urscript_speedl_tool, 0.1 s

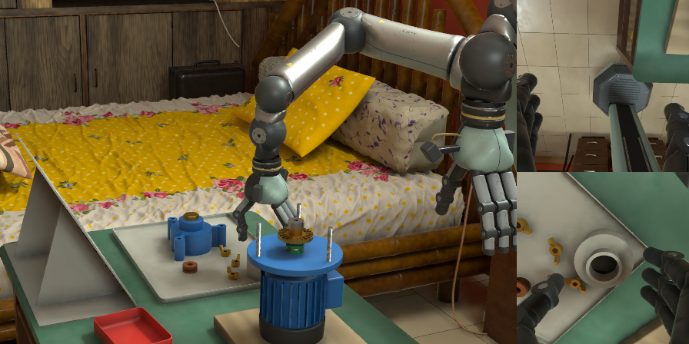R 31 693 1682, 0 100 1, 93 0 -37, 81, tips 0 -50 145, 23 49 147, 0 49 147, -23 48 147. L 315 442 1148, 0 100 0, -37 0 93, 126, tips 0 76 145, 23 -74 147, 0 -74 147, -23 -74 147. Base. Camera 781, 1 31 95, 100 -2 0

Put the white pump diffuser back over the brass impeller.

speedl(in_tool([0.002, 0.014, 0.030, 0.00, 0.00, 0.00]), a=5) # right
rq_move(116) # right
set_thumb([0.000, 0.030, 0.000]) # right
set_index([0.000, -0.040, 0.000]) # right
set_middle([0.000, -0.040, 0.000]) # right
set_ring([0.000, -0.030, 0.000]) # right
speedl(in_tool([0.000, 0.000, 0.000, 0.00, 0.00, 0.00]), a=5) # left
rq_move(0) # left
set_thumb([0.000, 0.000, 0.000]) # left
set_index([0.000, 0.000, 0.000]) # left
set_middle([0.000, 0.000, 0.000]) # left
set_ring([0.000, 0.000, 0.000]) # left
set_base([0.000, 0.000, 0.00])
